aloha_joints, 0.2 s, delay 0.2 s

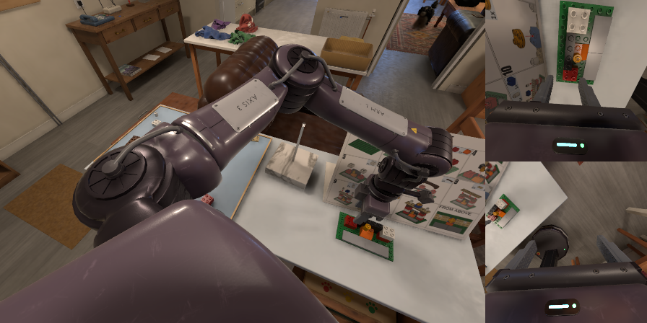R joints -22 141 33 102 -76 43 138, 471 -303 352, 3 -1 -100, -9 -100 1, 110. L joints 96 15 -113 78 -70 10 93, 536 69 73, 1 0 -100, -87 -49 0, 45. Torso joints 767. Base. Head 54 50. Camera 101 61 633, 37 51 -77, 81 -59 0
[1.675, 0.266, -1.977, 1.357, -1.213, 0.169, 1.615, 0.41, -0.387, 2.468, 0.570, 1.772, -1.334, 0.753, 2.407, 1.00, 0.767, 0.000, 0.000, 0.000, 0.941, 0.881]

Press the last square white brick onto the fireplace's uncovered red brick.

[1.725, 0.597, -2.010, 1.666, -1.205, 0.088, 1.562, 0.41, -0.384, 2.471, 0.568, 1.767, -1.338, 0.757, 2.401, 1.00, 0.765, 0.000, 0.000, 0.000, 0.940, 0.880]
